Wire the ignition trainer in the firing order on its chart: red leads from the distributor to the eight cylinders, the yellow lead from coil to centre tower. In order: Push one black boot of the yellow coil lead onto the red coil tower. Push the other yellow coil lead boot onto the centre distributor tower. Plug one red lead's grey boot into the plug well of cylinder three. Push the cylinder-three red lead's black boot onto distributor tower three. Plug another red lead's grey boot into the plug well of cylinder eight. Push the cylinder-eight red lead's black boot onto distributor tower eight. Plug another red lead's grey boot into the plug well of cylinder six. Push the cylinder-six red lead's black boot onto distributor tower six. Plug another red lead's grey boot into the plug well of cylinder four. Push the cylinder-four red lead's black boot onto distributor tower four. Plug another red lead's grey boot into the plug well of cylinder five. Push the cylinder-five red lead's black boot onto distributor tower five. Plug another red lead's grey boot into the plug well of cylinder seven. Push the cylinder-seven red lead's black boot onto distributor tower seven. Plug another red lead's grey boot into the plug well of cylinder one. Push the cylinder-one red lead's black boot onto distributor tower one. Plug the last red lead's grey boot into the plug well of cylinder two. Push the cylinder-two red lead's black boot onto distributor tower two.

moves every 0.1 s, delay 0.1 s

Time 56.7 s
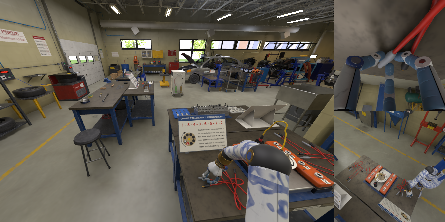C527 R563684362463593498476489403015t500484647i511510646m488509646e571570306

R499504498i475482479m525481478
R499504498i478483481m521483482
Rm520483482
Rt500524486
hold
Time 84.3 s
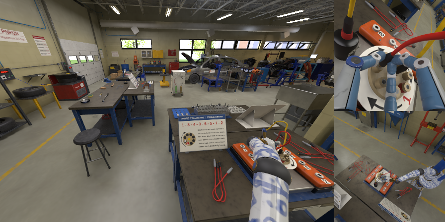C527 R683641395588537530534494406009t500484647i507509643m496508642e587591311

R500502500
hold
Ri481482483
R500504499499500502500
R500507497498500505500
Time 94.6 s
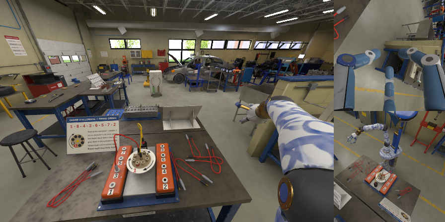C527 R610576381530559575583445509038t500473646i523514647m477513646e547541265

R454517488476488493500
R446527485473487493500
R451538487476489495500
R457547488479491498500
R460553489482492502500
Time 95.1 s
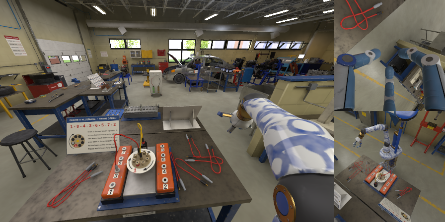C527 R586593374525582552572449546038t500473646i523514647m477513646e544541264

R465558490484493504500
R470561492484493504500
R475562493484494504500
R479563494484495504500
R482564495485496504500
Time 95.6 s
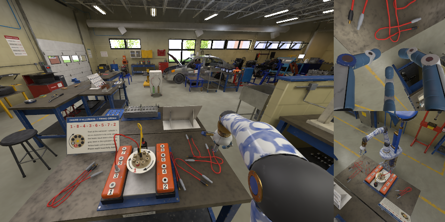C527 R570625369515595529568469566038t500473646i523514647m477513646e541544275

R484565497485497503500
R488566498485498503500
R491567498485498503500
R494567499486498502500
R495563499488499502500
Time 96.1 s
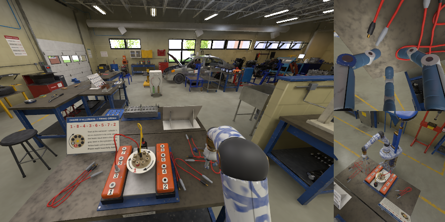C527 R564660367509600502566492574038t500473646i523514647m477513646e539557298

R498539499493499501500
R499514499
R500500499500500500500
hold
hold
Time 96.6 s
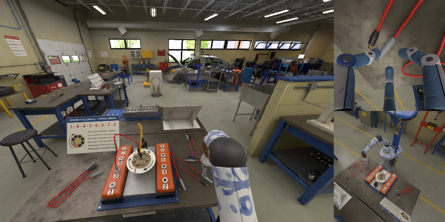C527 R563670367508600496566498575038t500473646i523514647m477513646e539562305

hold
hold
hold
R501499500
hold
hold
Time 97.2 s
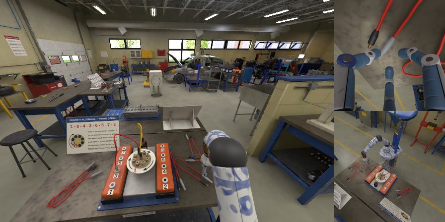C527 R564670367508600496566498575038t500473646i523514647m477513646e539562305

hold
R499513501500503500500
R499526503500507500500
R499528503500506500500
R499522502500503500500
R500517500e496510508
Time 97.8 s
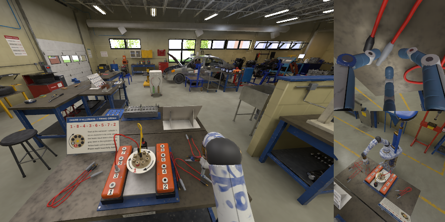C527 R563679367508600495571498570038t500473646i523514647m477513646e539568310

R500515500e496508507
R500509500
hold
hold
hold
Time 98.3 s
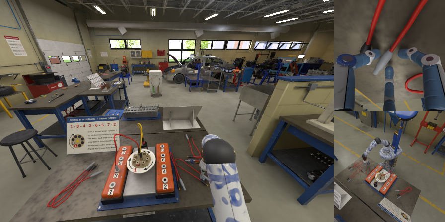C527 R563684368508600496571497570037t500473646i523513646m477513646e538570312

Rt500505500i497498501m504498500
R500502499t500511500i492495501m509495500
Rt500511500i491495501m510494500
Rt500510500i491495501m509494500
Rt500503498i497498498m505496497
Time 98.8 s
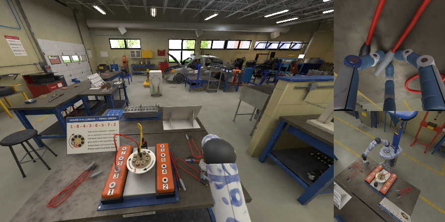C527 R563684368508600496571497570021t500482647i516509647m484511648e538570312

Rt500513492i486492490m517489488
Rt500521486i476486481m526483479
Rt500523486i476485482m525483481
R500501500t500524486i483485487m515485488
Rt500524486i485486489m512485490
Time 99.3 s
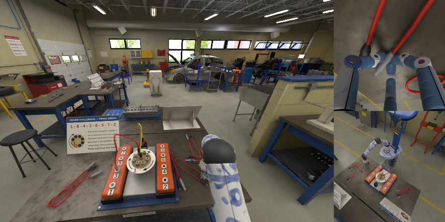C527 R563684368508600495571498570007t500484645i507507641m495507641e538570312

Rt500521488i488488491m509487493
Rt500520489i489488492m507487494
Rt500521488i488486490m508486492
R500501500t500524486i485484487m511484489
Ri486484487
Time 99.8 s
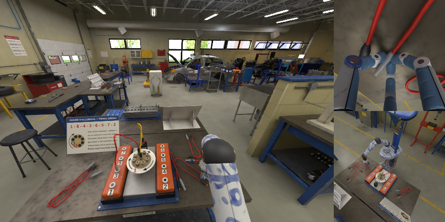C527 R563684368508600495571498570006t500485645i508506642m495506642e538570312

Rt500522487m510484490
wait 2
R500487499502501501500t500523486i487484488m509484490
R500470498504503504500
R500455495507505510500t500525485m508483491
R500446495511507517500t500522487i491485491m504485493
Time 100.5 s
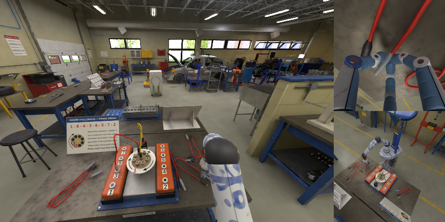C527 R563676367504600499573498568006t500485645i508506642m495506642e541562305

R498442496514508523500t500524485i488484488m507483491
R496441498517508527500i488484489
R495442502521506528500i489484489m506483492
R493443506524505528500
R491445512526504526500
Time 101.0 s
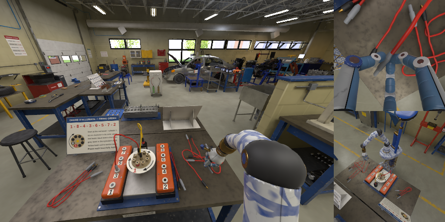C527 R560647367465589530579511560006t500484645i508505642m495505642e554548284

R490447519528503524500m505483492
R489451526529502520500
R487454533529501517500i490483489m504483493
R485461539527499513500
R484467545525497510500t501525484i491483490m503483494
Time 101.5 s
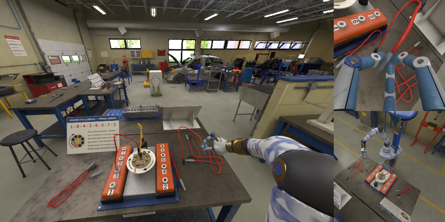C527 R553620381441548565577509563006t500484645i508505642m495505642e560547279

R483476550521495506500e509518531
R483484553516494503500m502482494
R481497555512493502500
R481510553509493502500
R482526546505494502500t501526483i492482490m501483494
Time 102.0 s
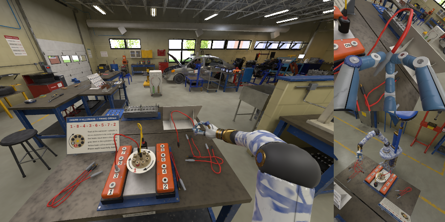C527 R543611407431524568569496572006t500484645i508505642m495505642e565561299

R484539536502496503500
R485548522499497504500
R485551511498499503500
R479545503499500502500
R472535498
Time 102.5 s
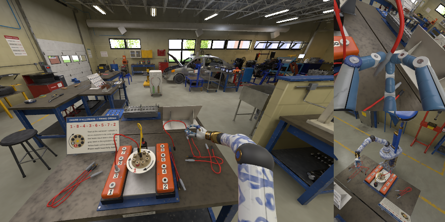C527 R536630420425521563564498577006t500484645i508505642m495505642e567576312

R463522496
R455512495
R451506494e479494502
R451505494499500500500t501524484i494484492m499485496e478494502
R455504495t501519489i498488496m495489499
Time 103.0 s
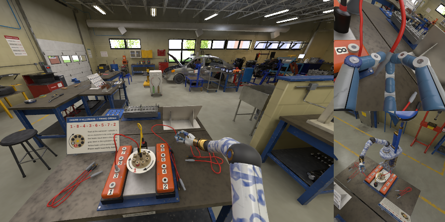C527 R513641418425520563564499576006t500484645i508505642m495505642e559577316

R459503496t501519489
R464502496t501522487
R469503496t501525485
R476506497
R482509498t501523486
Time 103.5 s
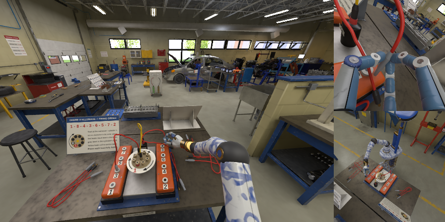C527 R493643416425520563564499577007t500484645i508505643m494505642e552578317

R491507499t501522487
hold
hold
hold
Rt501522487m497488498
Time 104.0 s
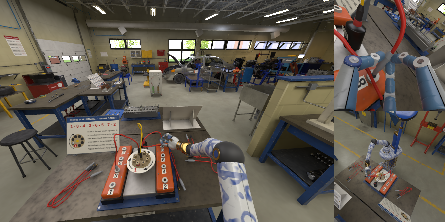C527 R490646416425520563564499577009t500482646i508506643m493506643e551579318

R500501500501500500500
R499504500502500499500
R499506501503500499500
hold
hold
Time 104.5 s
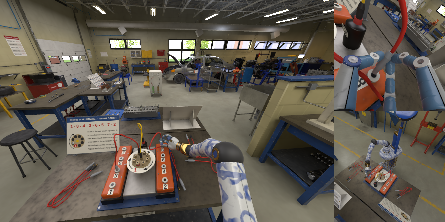C527 R490647416425519564564497577010t500481646i508507643m493506643e551580319

hold
Rt500520491i487491491m512491491
hold
R501501499500500499500
R501502499499500498500
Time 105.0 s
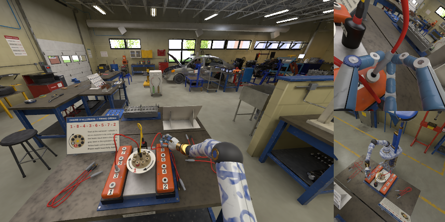C527 R490648417425519564564496576010t500482646i507508643m494508642e551580319

R501504499m512488491
R501504500
R501505500
R501505500t500520490i487488490
R500504500
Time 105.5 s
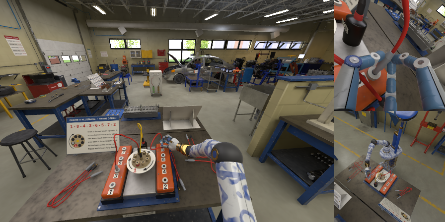C527 R490650416426521564564496577010t500482647i507508643m495508643e551581320

R500501500
hold
hold
hold
hold
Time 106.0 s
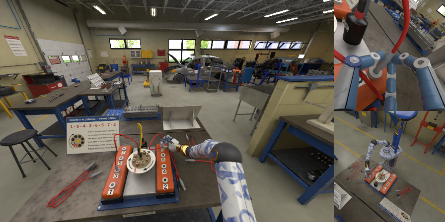C527 R490651416426521564564496576010t500482647i507508643m495508643e551581320

R502502499499500498500
R503504498497500496500
R502504498494500493500
R500504499491500490500t500523488i484487488m514487488
R500505500492500490500t500525486i482485485m517485485
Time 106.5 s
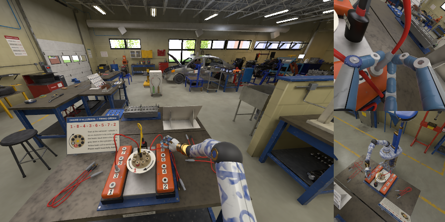C527 R491652416427527563564496577010t500482647i507508643m495508643e550579319

R501506500494500492500t500520490i487488490m511488490
R501508500496500495500t500521489i486487489m513487489
R501512500t500524488i483486487m515485487
R501515500t500526486i480484484m517484484
R501517500t500527485i479483483m518483483
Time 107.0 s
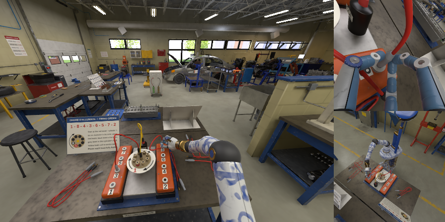C527 R491654416430540560563495577010t500483647i508509643m497508643e547578319

Rt500527484i478483482
hold
R501511501
hold
Ri478484483
R500509501t500519490i486488490m510488490
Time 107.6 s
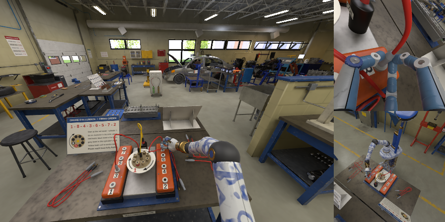C527 R491655416430539560563495577010t500483647i508509643m497509642e547578319

R500507500t500504496i501497499m494497499
R500506500t500493500i513504504m482504504
R500504500t500491500i515504504m480505505
R499499500t500491501i515504504m482506505
R499495499t500495500i508502501m492503501
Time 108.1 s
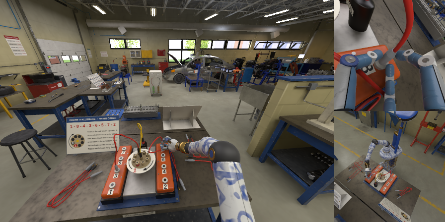C527 R491656415431541559564496577034t500474647i522512647m479512647e547578318

R501495498t500499500i501501500m498501500
R503494497500500501500t500501500
R506492494501500501500
R510490491501500501500t500501500
R514485488
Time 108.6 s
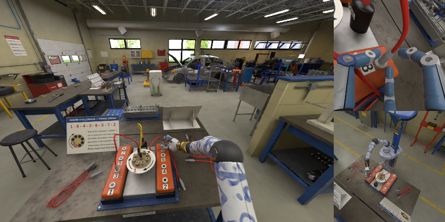C527 R493653413431540560564495577037t500474647i523513647m477513647e548575316

R517480486
R519477484
R519477484
R519477484
R518478485
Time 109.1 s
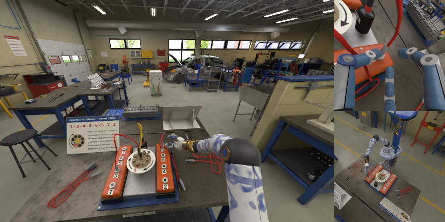C527 R502643406431539560564495577037t500474647i523513647m477513647e551566308

R511486491
hold
hold
hold
hold
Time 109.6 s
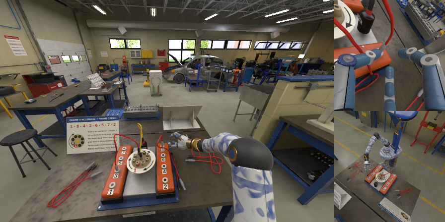C527 R506638402430540560564495577037t500474647i523513647m477513647e553561303

hold
hold
hold
R510506499507493498500t500498500i501501500m498501500
R520515498513486496500t500494500i505503500m495503500
R527530499515484496500
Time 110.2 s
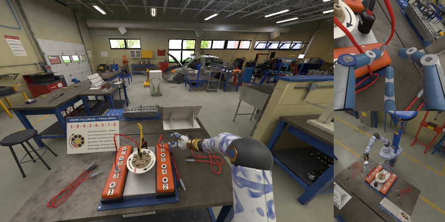C527 R508640402427537558558489581038t500473647i523514647m477514647e556564306

R525541499513485496500
R523549500512485497500
R520551501512485497500
R512551503513485497500
R505547504514485497500
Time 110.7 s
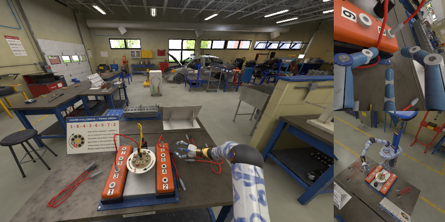C527 R520662402415530544533466588048t500468647i528516647m472516647e567588320

R501530503509490498500
R500511501
Re496499501
hold
R500500501500500500500
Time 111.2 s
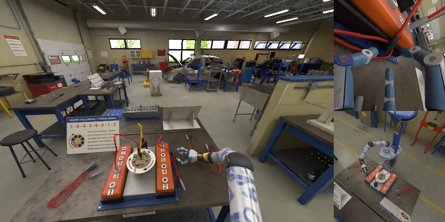C527 R520672403411528536522456587048t500468647i528516647m472516647e568597324

hold
hold
R490494503499496501500
R481490506499492502500
R479492507499493501500
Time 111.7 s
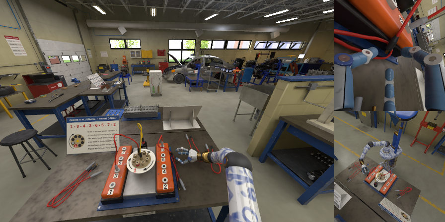C527 R517671404410527533519457588048t500468647i528516647m472516647e565599325

R483497506499496501500
R485501504
R487503503
R492502502
hold
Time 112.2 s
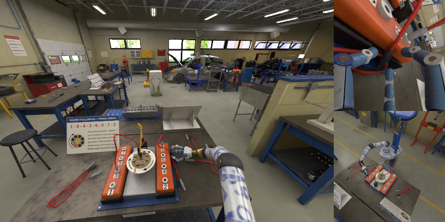C527 R509670406408527527514458590048t500468647i528516647m472516647e562602327

hold
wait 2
Rt500505500i495497500m505497500
R499500501t500511500i490494500m510494500
Rt500511500i489494500m510494500
Rt500512500i489493500m511494500
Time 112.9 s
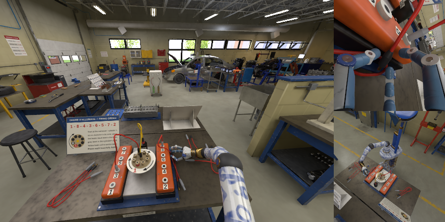C527 R509670406408527527515458590035t500475646i522513647m478513647e562602327

Rt500507500i494496499m506496499
Rt500507497i490494495m510494495
Rt500515491i481489487m519488487
Rt500523485i473484479m527483479
Ri478485483m521485484
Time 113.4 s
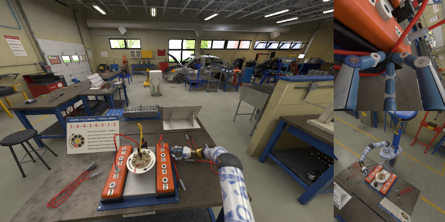C527 R509670406408527528515458590011t500484645i509508644m492508643e562602327

Rt500522487i483483485m515484487
R499500500m514484488
Rt500519490i481485484m518485485
R499501501
hold
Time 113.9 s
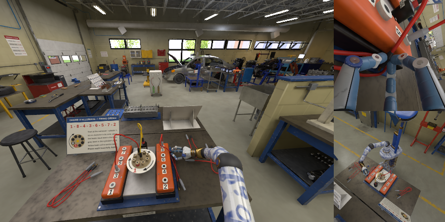C527 R508671407408527528515458590005t500487644i506507643m495507642e561602327

Rt500519489
Ri480485483
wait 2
Rt500510495i489492492m509492493
Rt500500501i499500500m501500500
Rt500499500i501500500m499500500
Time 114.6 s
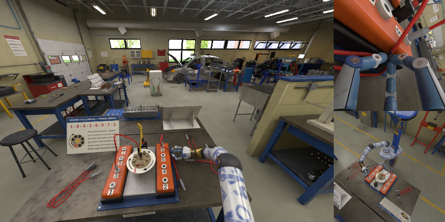C527 R508671407408527528515458590005t500486644i506507643m495507642e561603327

Rt500499500i501501500m499501500
R500499500t500499499i502501500m498501500
Rt500498499i502501500m498501500
R500500500t500489500i511504501m488504502
Rt500481501i517507502m481507503
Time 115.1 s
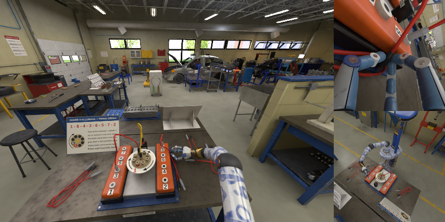C527 R509670407408527528515458590011t500483644i509509643m493509643e562603327

Rt500486502i516506503m483506503
Rt500494501m489504502
Rt500498502i505502501m495502501
Rm497501501
hold
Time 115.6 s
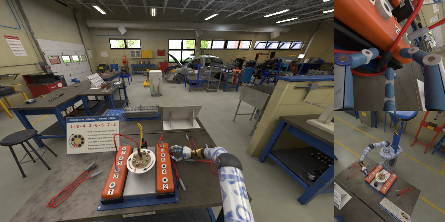C527 R509671407408527527515458590046t500470646i527516646m473516646e561603327

Rt500497501i501500500
R500500499t500497501
hold
R502499499t500496501
R505498498
R511496496t500497501
